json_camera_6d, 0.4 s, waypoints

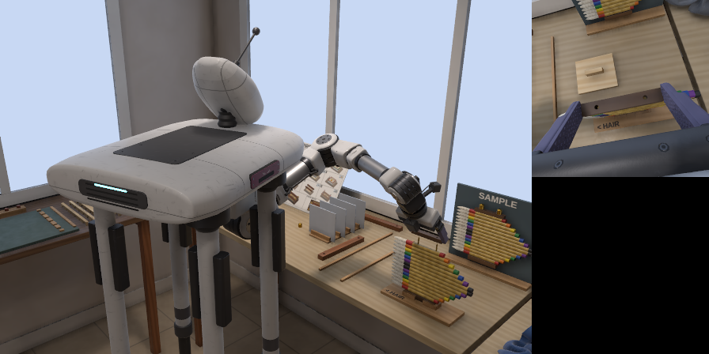R 473 164 1446, 48 60 65, 66 24 -71, 99. Base. Camera 1665, -1 -94 -33
{"arm": {"position": [0.473, 0.164, 1.446], "rotation": [0.578, -0.767, 0.279, 0.662, 0.241, -0.710], "gripper": 0.099}, "base": [0.000, 0.000, 0.000]}

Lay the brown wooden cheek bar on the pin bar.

{"arm": {"position": [0.478, 0.172, 1.453], "rotation": [0.582, -0.766, 0.273, 0.655, 0.243, -0.716], "gripper": 0.089}, "base": [0.000, 0.000, 0.000]}
